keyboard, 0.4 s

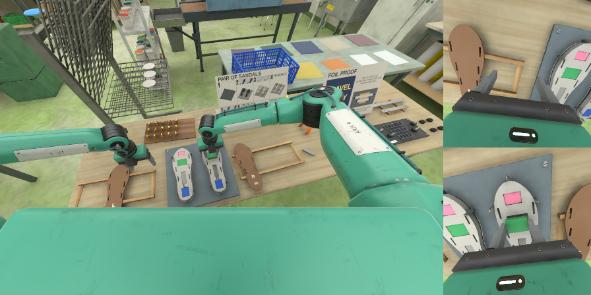R -51 646 382, 0 100 -1, 97 1 25, 47. L -356 605 298, 0 100 0, 97 0 23, 86. Base. Head 0 57. Camera 1506, 0 84 55, 100 0 0

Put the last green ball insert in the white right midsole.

R> d2 f1 w1 x4
